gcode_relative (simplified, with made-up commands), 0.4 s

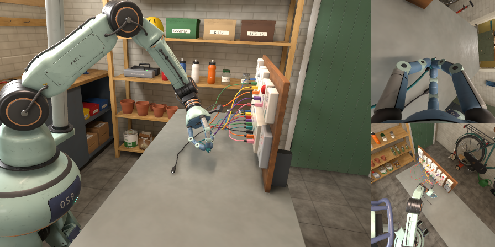R 483 210 99, 45 -65 -61, -55 -74 38, 5, tips 0 -13 145, 3 2 145, -12 8 145. Base. Camera 563 -560 477, -19 91 -36, 98 21 3

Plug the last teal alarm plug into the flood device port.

G91 G1 X10.3 Y4.6 Z52.0 A-0.1 B0.5 C20.2 S0.0
